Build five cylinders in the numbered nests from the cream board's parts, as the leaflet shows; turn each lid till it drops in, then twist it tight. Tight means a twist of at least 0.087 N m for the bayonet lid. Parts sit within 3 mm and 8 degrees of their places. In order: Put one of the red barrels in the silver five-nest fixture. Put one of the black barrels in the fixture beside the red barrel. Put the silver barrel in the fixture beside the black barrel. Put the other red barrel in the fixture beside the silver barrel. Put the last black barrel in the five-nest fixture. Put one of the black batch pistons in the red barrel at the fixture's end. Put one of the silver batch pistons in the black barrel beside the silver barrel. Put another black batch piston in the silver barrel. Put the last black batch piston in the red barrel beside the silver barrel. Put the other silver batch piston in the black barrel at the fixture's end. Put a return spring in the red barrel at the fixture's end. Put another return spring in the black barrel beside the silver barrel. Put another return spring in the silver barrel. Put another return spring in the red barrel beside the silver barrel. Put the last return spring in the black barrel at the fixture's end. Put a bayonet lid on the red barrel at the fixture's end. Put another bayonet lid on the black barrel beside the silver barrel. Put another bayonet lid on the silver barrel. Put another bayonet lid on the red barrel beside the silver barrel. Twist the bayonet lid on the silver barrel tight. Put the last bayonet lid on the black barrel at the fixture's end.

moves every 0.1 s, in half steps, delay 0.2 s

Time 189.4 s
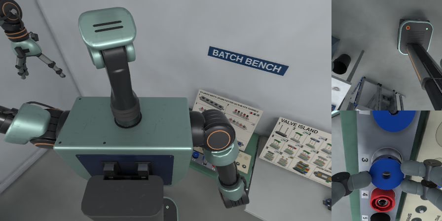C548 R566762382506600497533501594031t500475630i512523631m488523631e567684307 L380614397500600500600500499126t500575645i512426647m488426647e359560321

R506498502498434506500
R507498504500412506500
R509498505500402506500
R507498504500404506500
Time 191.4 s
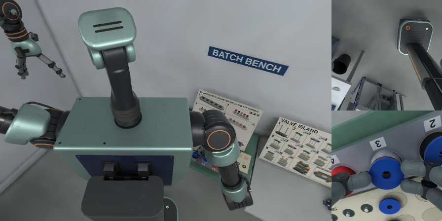C548 R566764382502600502430500571031t500474630i512523631m488522631e569683305 L380614397500600500600500499126t500575645i512426647m488426647e359560321

R501502496490500509500
R502502501490500509500
R499502502493500508500
R500502500
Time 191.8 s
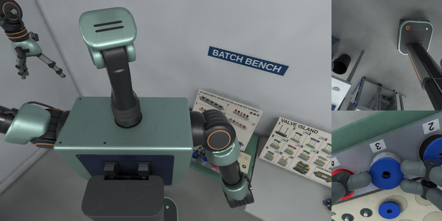C548 R566764382497600496430500571031t500474630i512523631m488522631e571682308 L381614397500600500600500499126t500575645i512426647m488426647e358560321

R501504498
hold
hold
hold
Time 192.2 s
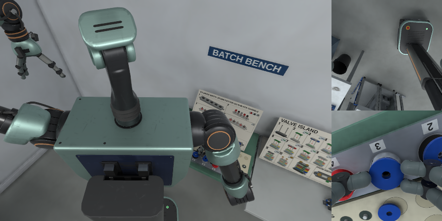C548 R566764382495600495430500571031t500474630i512523631m488522631e571683309 L380614397500600500600500499126t500575645i512426647m488426647e358560321

R501498498499508502500
R503494499500522500500
R503494499505556497500
R503496499510586495500
R501498498513590494500
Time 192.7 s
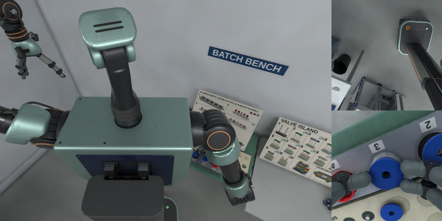C548 R566764382494600496439500579031t500474630i512523631m488522631e572682308 L381614397500600500600500499126t500575645i512426647m488426647e358560321

R499502496513574494500
R497502495507542498500
R497502495501514503500
R499502496494502506500
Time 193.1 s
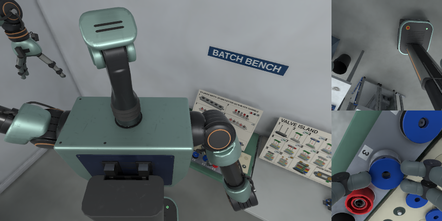C548 R566764382499600506493494600031t500474630i512523631m488522631e572680303 L381614397500600500600500499126t500575645i512426647m488426647e359560321

R503502499491500508500
R501502503491500508500
R499500502493500508500
R500500500
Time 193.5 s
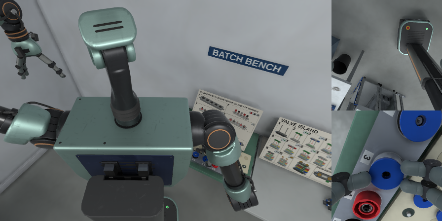C548 R566764382495600502496498600031t500474630i512523631m488522631e573681306 L381614397500600500600500500126t500575645i512426647m488426647e358560321

R501500498
hold
hold
hold
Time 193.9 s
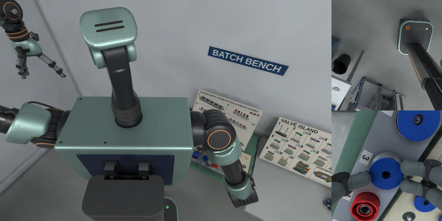C548 R566765382492600500496500600031t500474630i512522631m488522631e574681307 L381614397500600500600500499126t500575645i512426647m488426647e359560321

R501502498500502500500
R501506498500510500500
R501506498500536500500
R501506496500562500500t500516492i500485491m500486493
R501508496500578500500
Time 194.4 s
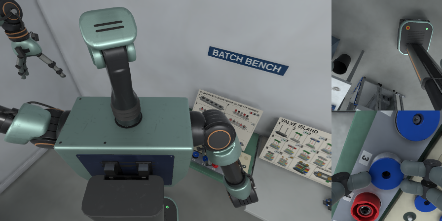C548 R566765382492600500499500600031t500474630i512523631m488522631e573681307 L381614397500600500600500499126t500575645i512426647m488426647e359560321

R501508496500586500500
R501508496500584500500
R499510496500574500500
R499510496500562500500
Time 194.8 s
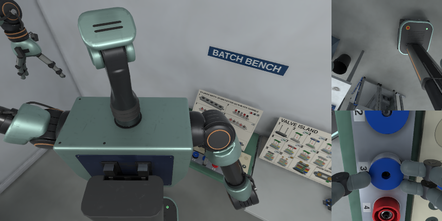C548 R566765382494600504555500583032t500474630i512522631m488522630e573680305 L380614397500600500600500499126t500575645i512426647m488426647e358560321

R501510496499548502500
R499508496499534502500
R499508496500524500500
R499508496500518500500
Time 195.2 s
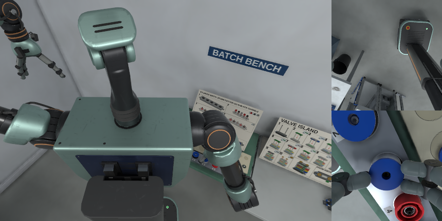C548 R566765382495600507583500555032t500474629i512523630m488522630e573680304 L380614397500600500600500499126t500575645i512426647m488426647e358560321

R499508496500514500500
hold
hold
R500500500500500500500
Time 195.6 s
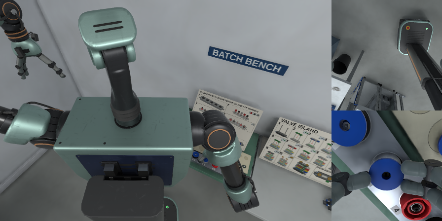C548 R566765382496600507589500546032t500474629i512523630m488523630e572680303 L381614397500600500600500499126t500575645i512426647m488426647e358560321

hold
hold
hold
R501498498
